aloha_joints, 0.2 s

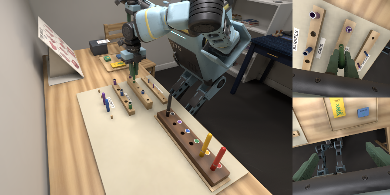R joints 150 52 -81 129 -56 102 -98, 340 -207 245, 0 0 -100, 0 -100 0, 110. L joints 156 21 -122 106 -61 67 167, 471 85 111, 0 0 -100, -99 -13 0, 13. Torso joints 345. Base. Camera 759 741 534, -38 -68 -63, -88 47 2
[2.726, 0.365, -2.122, 1.845, -1.065, 1.164, 2.915, 0.12, 2.620, 0.911, -1.416, 2.243, -0.975, 1.789, -1.718, 1.00, 0.345, 0.000, 0.000, 0.000]

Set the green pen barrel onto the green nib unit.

[2.723, 0.362, -2.123, 1.843, -1.067, 1.162, 2.916, 0.00, 2.620, 0.912, -1.416, 2.243, -0.975, 1.789, -1.718, 1.00, 0.345, 0.000, 0.000, 0.000]
